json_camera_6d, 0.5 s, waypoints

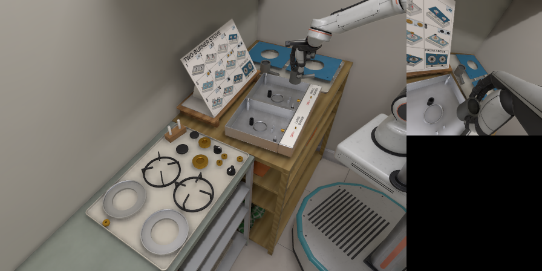R 436 -302 1359, 8 70 71, 1 -71 70, 45, tips 21 32 176, 34 100 178, 9 99 178, -14 60 80, -31 59 73. Base. Camera 942, -8 -70 -71
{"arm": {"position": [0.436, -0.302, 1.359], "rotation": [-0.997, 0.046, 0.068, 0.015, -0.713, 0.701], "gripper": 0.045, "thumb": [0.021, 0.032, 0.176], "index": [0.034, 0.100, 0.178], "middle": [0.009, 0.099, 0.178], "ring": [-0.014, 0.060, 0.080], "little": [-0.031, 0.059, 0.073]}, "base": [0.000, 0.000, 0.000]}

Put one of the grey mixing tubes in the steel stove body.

{"arm": {"position": [0.395, -0.286, 1.357], "rotation": [-0.817, -0.359, 0.451, 0.571, -0.616, 0.543], "gripper": 0.031, "thumb": [0.023, 0.050, 0.172], "index": [0.033, 0.091, 0.176], "middle": [0.009, 0.091, 0.175], "ring": [-0.015, 0.060, 0.079], "little": [-0.030, 0.059, 0.072]}, "base": [0.000, 0.000, 0.000]}
